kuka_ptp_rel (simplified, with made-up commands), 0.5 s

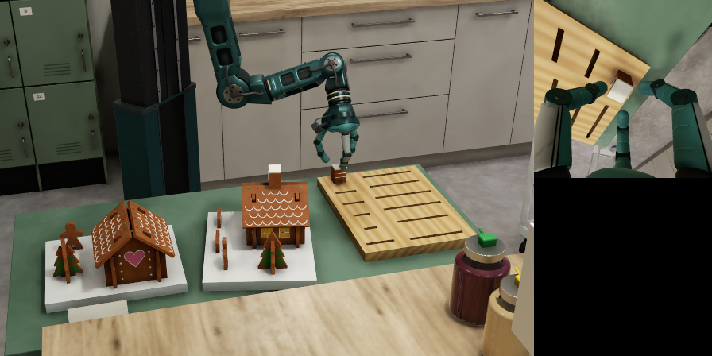R joints -32 4 106 -39 -96 -113, 398 117 91, 0 0 -100, -72 69 0, 50, tips 0 -33 152, 29 17 153, -29 17 153. Torso joints 811. Base. Camera 1236 -1546 1030, -47 74 -47, 84 53 -1

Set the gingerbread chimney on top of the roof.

PTP_REL {A1 -0.06, A2 -0.51, A3 -4.24, A4 0.11, A5 3.54, A6 3.19}
GRIP(34.1)
SET_thumb({thumb_x 0.0, thumb_y 8.2, thumb_z -0.5})
SET_index({index_x -8.1, index_y -5.0, index_z -0.3})
SET_middle({middle_x 8.1, middle_y -5.0, middle_z -0.1})
